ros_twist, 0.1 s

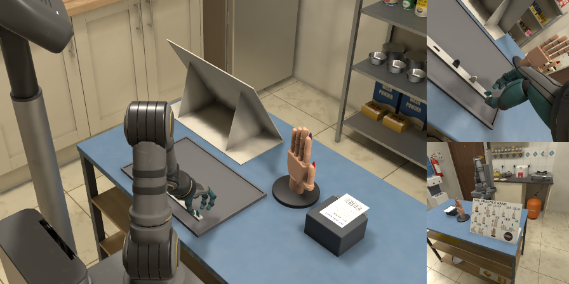R 348 214 44, 0 0 -100, 100 0 0, 28, tips 16 22 105, 17 57 106, 4 68 106. Base. Camera -349 -677 1111, 52 61 -59, 76 -65 0

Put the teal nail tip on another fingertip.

twist: {linear: {x: -0.004, y: -0.007, z: -0.009}, angular: {x: 0.00, y: 0.00, z: 0.00}}
gripper: {position: 0.028}
thumb: {thumb_x: 0.000, thumb_y: 0.000, thumb_z: 0.000}
index: {index_x: 0.000, index_y: 0.000, index_z: 0.000}
middle: {middle_x: 0.000, middle_y: 0.000, middle_z: 0.000}
cmd_vel: {linear: {x: 0.000, y: 0.000}, angular: {z: 0.00}}
